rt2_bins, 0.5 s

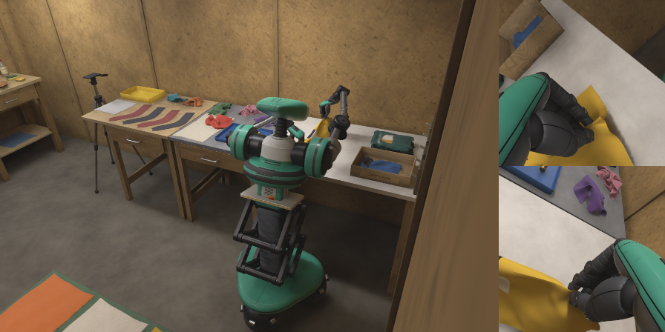R 703 -39 167, 0 2 -100, 27 96 1, 0, tips 16 40 124, 23 51 126, 4 49 126, -12 47 121, -28 49 109. L 419 38 75, 0 0 -100, 16 99 0, 0, tips 14 -37 125, 19 -52 126, 2 -49 127, -13 -47 122, -28 -49 109. Base. Camera -1395 -652 1164, 74 42 -53, 46 -89 -5

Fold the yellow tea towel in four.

0 128 128 128 128 128 128 255 128 128 128 128 128 128 128 128 128 128 128 128 128 128 128 109 135 171 128 128 115 255 128 128 128 128 128 128 128 128 128 128 128 128 128 128 128 128 128 128
